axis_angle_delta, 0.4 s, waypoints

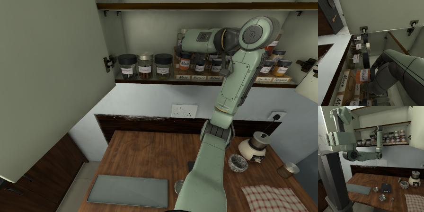R 653 144 854, 71 36 -61, -17 92 35, 27, tips 20 24 149, 19 87 150, 8 54 76, -13 51 68. Base. Head 24 38. Camera 109 35 1004, 72 32 -62, 40 -92 0

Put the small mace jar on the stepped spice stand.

position: 3.4 0.8 -2.4; rotation: 0.19 -0.78 0.60 0.5; gripper: 1.1; thumb: 0.0 1.7 -0.3; index: 0.2 -1.5 -0.3; middle: 0.0 -0.1 0.0; ring: 0.0 -0.1 0.1
base: 0.0 0.0 -0.1
